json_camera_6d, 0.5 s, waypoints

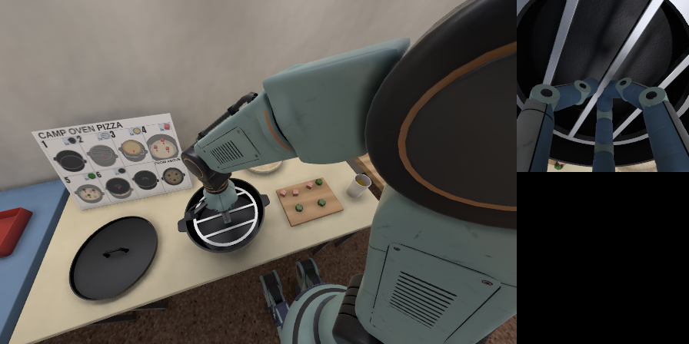R -102 125 547, 1 62 78, -31 -74 60, 1, tips 0 -13 146, 6 4 144, -3 4 145. Base. Camera 620, 0 -61 -79
{"arm": {"position": [-0.102, 0.125, 0.547], "rotation": [-0.951, 0.247, -0.185, -0.308, -0.742, 0.596], "gripper": 0.001, "thumb": [0.000, -0.013, 0.146], "index": [0.006, 0.004, 0.144], "middle": [-0.003, 0.004, 0.145]}, "base": [0.000, 0.000, 0.000]}

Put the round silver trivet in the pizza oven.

{"arm": {"position": [-0.101, 0.159, 0.589], "rotation": [-0.953, 0.246, -0.179, -0.304, -0.739, 0.601], "gripper": 0.036, "thumb": [0.000, 0.017, 0.125], "index": [-0.025, -0.014, 0.113], "middle": [0.029, -0.016, 0.111]}, "base": [0.000, 0.000, 0.000]}
